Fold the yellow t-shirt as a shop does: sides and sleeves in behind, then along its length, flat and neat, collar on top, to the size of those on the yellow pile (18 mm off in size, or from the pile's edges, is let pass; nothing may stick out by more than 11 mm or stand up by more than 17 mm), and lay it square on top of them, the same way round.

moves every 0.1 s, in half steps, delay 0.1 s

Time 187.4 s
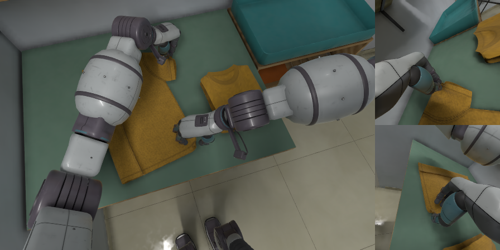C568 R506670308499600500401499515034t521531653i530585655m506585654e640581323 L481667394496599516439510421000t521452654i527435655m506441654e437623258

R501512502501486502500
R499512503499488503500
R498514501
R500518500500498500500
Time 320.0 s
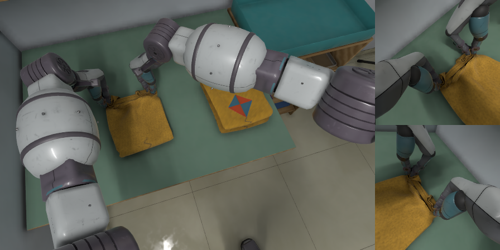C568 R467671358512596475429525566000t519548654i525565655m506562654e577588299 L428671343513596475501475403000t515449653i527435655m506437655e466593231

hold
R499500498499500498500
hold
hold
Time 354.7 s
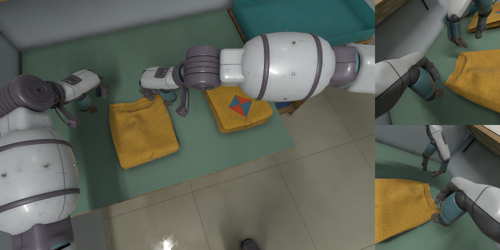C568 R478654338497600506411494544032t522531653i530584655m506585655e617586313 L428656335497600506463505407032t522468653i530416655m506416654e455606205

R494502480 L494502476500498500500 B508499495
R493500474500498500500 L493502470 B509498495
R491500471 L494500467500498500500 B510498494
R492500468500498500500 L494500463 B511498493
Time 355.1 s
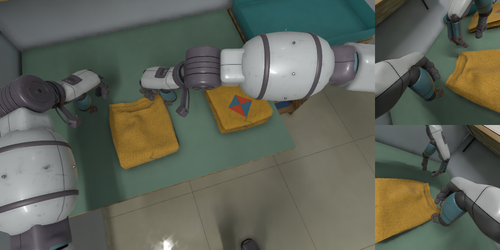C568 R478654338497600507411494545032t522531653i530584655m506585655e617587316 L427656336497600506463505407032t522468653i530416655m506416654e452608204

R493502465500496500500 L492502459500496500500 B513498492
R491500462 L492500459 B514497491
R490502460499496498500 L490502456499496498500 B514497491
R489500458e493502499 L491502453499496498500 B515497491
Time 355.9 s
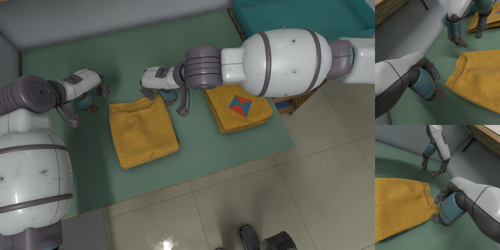C568 R479653339497600507411494545032t522531653i530584655m506585655e619590325 L428656336496600507463505407032t522468653i530416655m506416654e443612202

R488502456500496500500 L489502449499496498500 B516497490
R490500456500496500500 L491502448500496500500 B516497490
R491500457500496500500 L492500450500496500500 B515497490
R489500458500496500500 L491500453 B515497491
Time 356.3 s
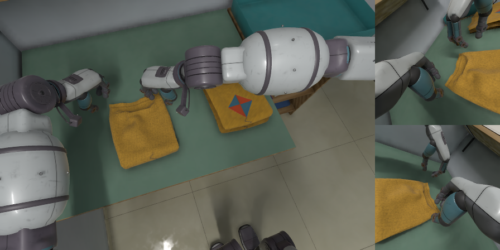C568 R479654339497600506411494545032t522531653i530584655m506585655e619592328 L428656337497600507463505407032t522468653i530416655m506416654e440613201

R491500462500496500500e488502499 L492500455499498498500 B514498491
R492500464 L491500457499496498500 B513498491
R493500465499498498500 L491500462 B512498492
R492500468499496498500 L492500464500498500500 B512498493
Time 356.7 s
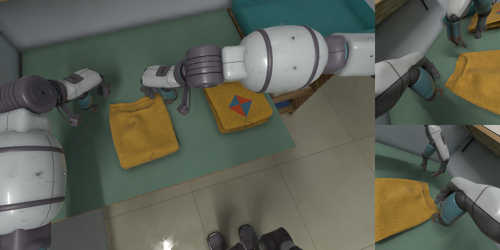C568 R479654340497600506411494546032t522531653i530584655m506585655e619594333 L428656337497600506463505407032t522468653i530416655m506416654e436612201

R494500472 L494500467500498500500 B510498494
R494502476500498500500 L495502473 B509498495
R496500480 L497500477500498500500 B507498496
R496498484500498500500 L497498481 B506499496
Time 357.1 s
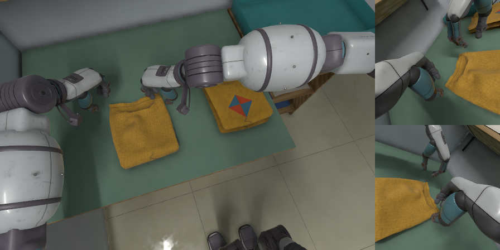C568 R479654340497600506411495545032t522531653i530584655m506585655e619595336 L428656338497600507462505407032t522468653i530416655m506416654e434611200

R498498488 L497500486 B504499497
R498498492 L497500490 B503500498
R498500496
hold
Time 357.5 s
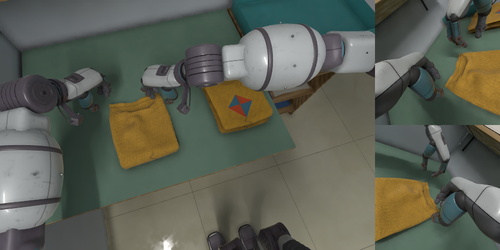C568 R479654340497600506411495545032t522531653i530584655m506585655e619595337 L428656338497600507462505408032t522468653i530416655m506416654e433611200

hold
hold
L500500500
hold
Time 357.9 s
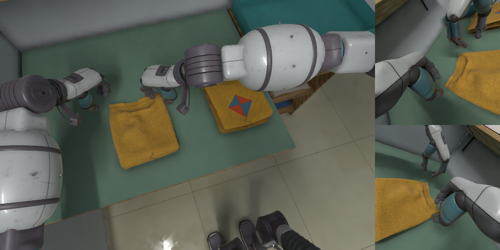C568 R479654340497600506411495545032t522531653i530584655m506585655e619595336 L428656338497600507462505408032t522468653i530416655m506416654e433611200

hold
hold
R493500488500496500500t500498500i500502500m500502500 L502500499500504500500t500503500i500498500m500497500
R486500478500492500500t500495500i500505500m500505500 L503502496500510500500t500506500i500494500m500494500
R479500468499490498500t500494500i500505500m500505500 L503504494498512501500t500507500i500494500m500493500
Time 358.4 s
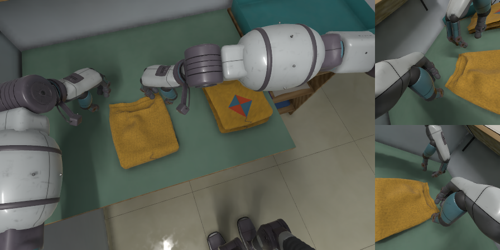C568 R479654339497600506410495544033t522531653i530585655m506585655e618596336 L428656338497600507461505408033t522469653i530415655m506415655e433611201

R476500463499488498500t500496500 L506504494497514499500
R473500458499486498500 L506504494497518499500t500502500i500498500
R475502457497484499500 L506506494497520499500
R470504452497482499500e469492501 L508506494497520499500
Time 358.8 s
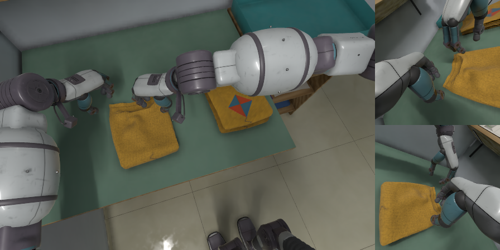C568 R473654331498600505407496536043t521526653i530590655m506590655e613596336 L429657336497600506451504413046t521475653i530409655m506409655e432610202

R469504451498482496500 L508506494497520499500
R468502449498480496500 L506508494497522499500
R467504447497480499500 L506510494497524499500
R467506447497480499500 L508510494497524499500
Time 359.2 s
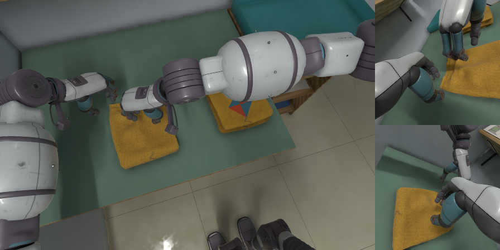C568 R466655319499600504402498520043t521526653i530590655m506590655e603594335 L431659335499600504436502423046t521475653i530409655m506408655e432609206

R470506448497480499500 L506508494497524499500
R469506451498478496500 L506508494497524499500
R470510452499478494500 L505510497497522499500
R470512452499478494500e452484494 L505512497498522496500
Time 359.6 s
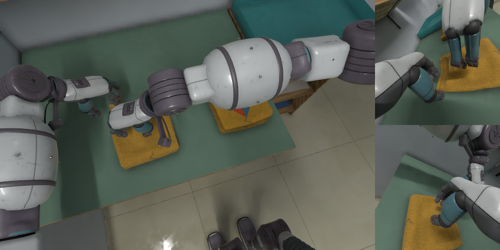C568 R459656308501600502400501505043t521526653i530590655m506590655e594593334 L433661333500600503423501436046t521475653i530409655m506408655e432608210

R474518455499480494500 L505512497502522495500
R475520461499480494500 L504510498502520495500
R478520462498482492500 L505512497502518495500
R480520467499484494500 L504510498502516495500
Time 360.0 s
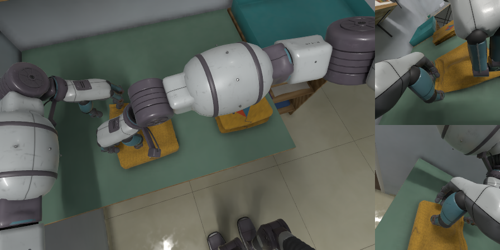C568 R454660299505600502401505491043t521526653i530590655m506590655e586591332 L434663333503600503415504448046t521475653i530409655m506408655e433609214

R482520471499484494500 L504508498502514495500
R487518475500486496500 L502508499500512496500
R490514481501490497500 L503508501501510497500
R494510489 L503504501500506500500
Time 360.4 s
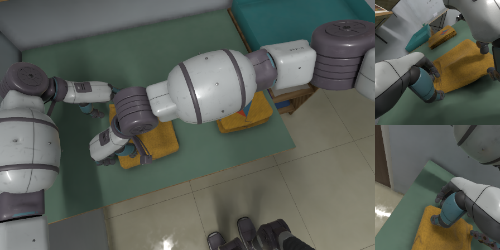C568 R450664293509600503403510479043t521526653i530590655m506590655e578591329 L435665332508600504410509458046t521475653i530409655m506408655e434609217

L502500499
hold
hold
hold
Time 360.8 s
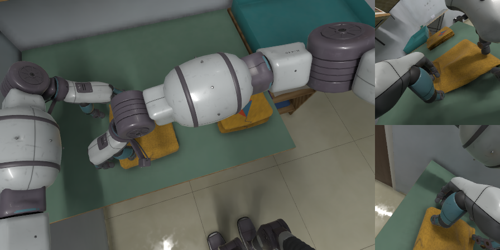C568 R449665292510599503403510477043t521526653i530590655m506590655e577591328 L435666332508600504409509460046t521475653i530409655m506408655e434609218

hold
L498502501
R500502500
L500502500
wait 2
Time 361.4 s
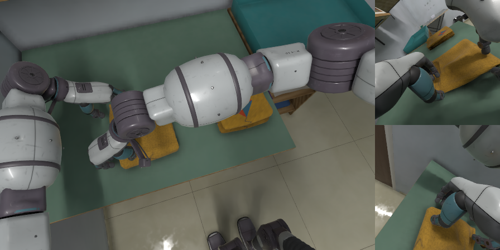C568 R449665292510599503403510477043t521526653i530590655m506590655e577591328 L435666332508600503409509460046t521475653i530409655m506408655e434609218

hold
R500502500t500502500i500499500 L500502500
R500504500t500506499i500497499m500498499e502514492 L500504500
R500508500t500502500i500498500m500498500e506526486 L500508500
R503510501499500498500t500502500m500499500e506526486 L500510500
R503512501t500505500i500497500m500498500 L502510499
